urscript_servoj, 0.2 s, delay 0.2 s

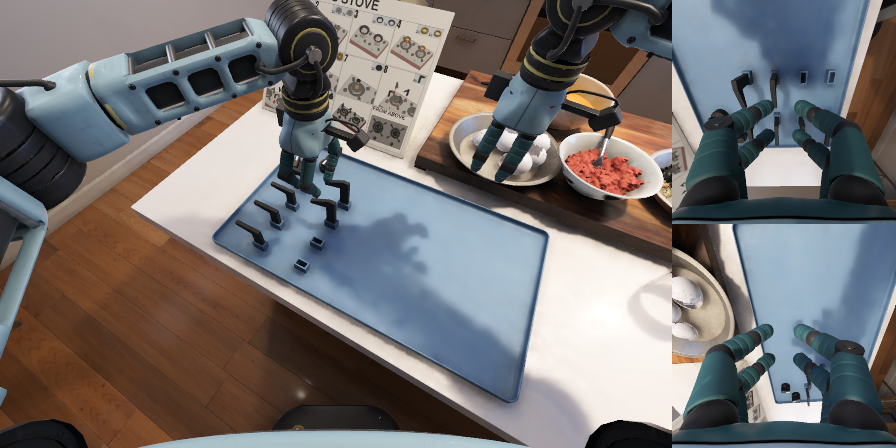R joints 117 55 -107 104 -74 91 82, 469 -238 197, 2 1 -100, -82 57 -1, 20, tips 19 -18 131, 19 18 131, -19 19 131, -19 -18 131. L joints 91 20 -84 87 -89 97 -143, 483 39 144, -1 0 -100, -86 50 1, 21, tips 19 18 131, 19 -18 131, -19 -18 131, -19 18 131. Torso joints 750. Base. Head 0 55. Camera 127 -1 524, 57 0 -82, 0 -100 0
servoj([2.0472, 0.9522, -1.8609, 1.8089, -1.2906, 1.5871, 1.4292]) # right
rq_move(209) # right
set_thumb([0.019, -0.018, 0.131]) # right
set_index([0.019, 0.018, 0.131]) # right
set_middle([-0.019, 0.019, 0.131]) # right
set_ring([-0.019, -0.018, 0.131]) # right
servoj([1.5821, 0.3564, -1.4577, 1.5214, -1.5615, 1.6933, -2.5036]) # left
rq_move(208) # left
set_thumb([0.019, 0.018, 0.131]) # left
set_index([0.019, -0.018, 0.131]) # left
set_middle([-0.019, -0.018, 0.131]) # left
set_ring([-0.019, 0.018, 0.131]) # left
set_torso([0.750])
set_base([0.000, 0.000, 0.0000])
set_head([0.0012, 0.9602])

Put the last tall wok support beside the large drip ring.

servoj([2.0473, 0.9532, -1.8607, 1.8096, -1.2899, 1.5869, 1.4292]) # right
set_middle([-0.019, 0.018, 0.131]) # right
set_ring([-0.019, -0.019, 0.131]) # right
servoj([1.5327, 0.3021, -1.4961, 1.4552, -1.6146, 1.6260, -2.4993]) # left
set_index([0.019, -0.019, 0.131]) # left
set_base([0.000, 0.000, -0.0001])
